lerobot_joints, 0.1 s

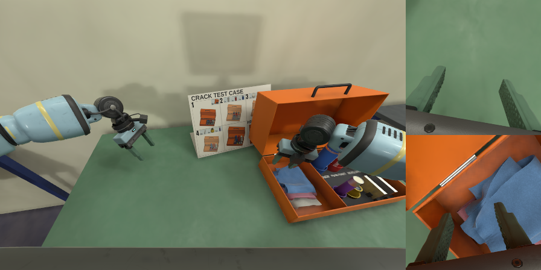R joints 88 62 -80 109 76 -80 63, 466 -328 80, 12 3 -99, -28 -96 -6, 53. L joints 106 49 -99 90 -70 72 111, 506 234 115, -10 -35 -93, -97 26 1, 70. Torso joints 476. Base. Head 0 44. Camera 147 0 550, 72 0 -70, 0 -100 0
{"right_j1.pos": 88.2, "right_j2.pos": 62.5, "right_j3.pos": -80.3, "right_j4.pos": 108.9, "right_j5.pos": 75.7, "right_j6.pos": -80.4, "right_j7.pos": 62.9, "right_grip.pos": 48, "left_j1.pos": 106.3, "left_j2.pos": 48.9, "left_j3.pos": -98.8, "left_j4.pos": 89.6, "left_j5.pos": -70.0, "left_j6.pos": 72.4, "left_j7.pos": 111.2, "left_grip.pos": 63, "t1.pos": 475.9, "forward.pos": 0.0, "left.pos": 0.0, "turn_left.pos": 0.0, "pan.pos": 0.1, "tilt.pos": 44.0}

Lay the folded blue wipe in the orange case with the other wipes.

{"right_j1.pos": 87.9, "right_j2.pos": 62.2, "right_j3.pos": -79.4, "right_j4.pos": 109.5, "right_j5.pos": 76.3, "right_j6.pos": -82.4, "right_j7.pos": 72.4, "right_grip.pos": 51, "left_j1.pos": 106.3, "left_j2.pos": 48.9, "left_j3.pos": -98.8, "left_j4.pos": 89.6, "left_j5.pos": -70.0, "left_j6.pos": 72.4, "left_j7.pos": 111.2, "left_grip.pos": 63, "t1.pos": 475.9, "forward.pos": 0.0, "left.pos": 0.1, "turn_left.pos": 0.0, "pan.pos": 0.1, "tilt.pos": 44.1}
